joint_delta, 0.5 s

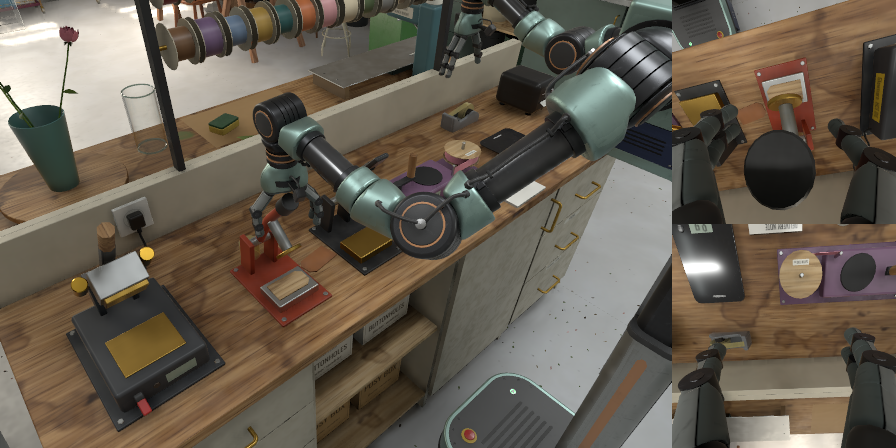R joints 57 0 59 0 -116 -90, 657 -237 307, 0 0 -100, 0 100 0, 126, tips 0 -75 146, 12 74 147, -12 74 147. L joints 22 45 84 -136 107 69, 492 509 218, 0 -1 -100, 28 96 0, 100, tips 0 59 145, 12 -58 146, -12 -58 147. Torso joints 911. Camera -142 933 843, 58 -51 -64, -65 -76 1

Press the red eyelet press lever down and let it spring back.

L498491490486491505501t500500500i500500500m500500500
